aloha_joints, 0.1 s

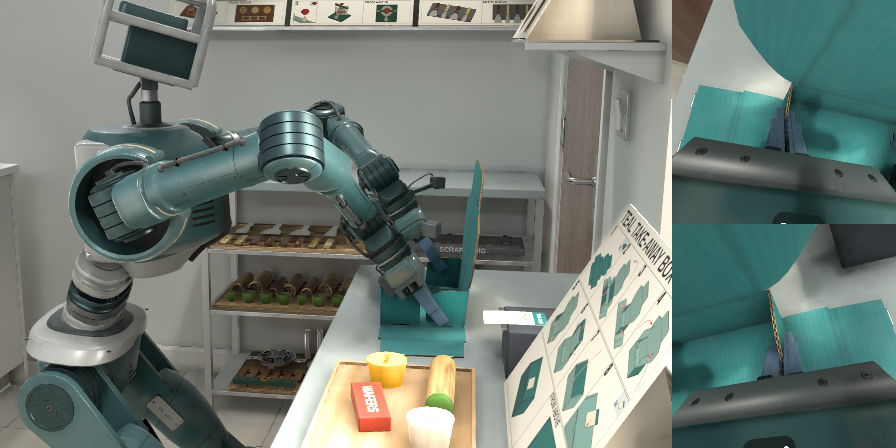R joints 114 25 -127 110 -120 59 -80, 536 -110 19, 61 -4 -79, -5 -100 1, 3. L joints 106 34 -110 107 -115 66 -101, 547 114 52, 56 -3 -82, -4 -100 1, 2. Torso joints 299. Base. Camera 447 -1511 476, -6 98 -21, 100 6 0
[1.846, 0.594, -1.912, 1.867, -2.007, 1.144, -1.761, 0.02, 1.992, 0.442, -2.211, 1.916, -2.097, 1.024, -1.399, 0.02, 0.299, 0.000, 0.000, 0.000]

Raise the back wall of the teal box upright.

[1.834, 0.607, -1.930, 1.916, -2.116, 1.135, -1.684, 0.00, 1.974, 0.435, -2.222, 1.917, -2.128, 1.022, -1.383, 0.16, 0.299, 0.000, 0.000, 0.000]
